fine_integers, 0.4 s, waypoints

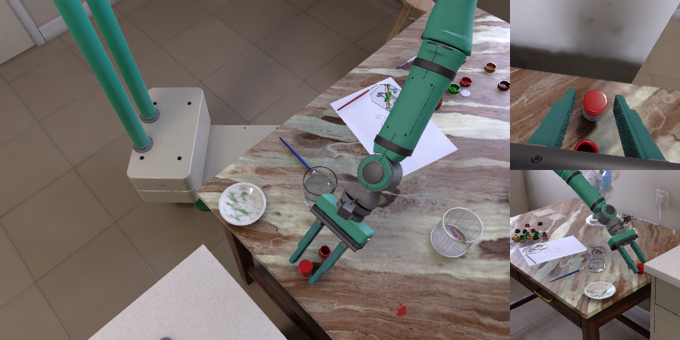R 164 -649 27, -53 -52 -67, -70 71 0, 52. Camera 137 -945 944, -9 51 -85, 100 6 -7
16411,-64858,2667,8863,-21659,3894,5238

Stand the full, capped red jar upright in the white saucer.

16285,-64952,2465,8881,-21654,3911,5238
